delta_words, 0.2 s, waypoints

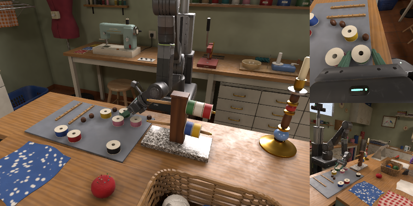R -148 544 896, -72 64 25, 32 0 95, 63. Base. Camera 570, 0 48 88, 100 0 0

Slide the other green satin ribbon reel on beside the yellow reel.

R left 1 tipaway 0 close 40 B500500500
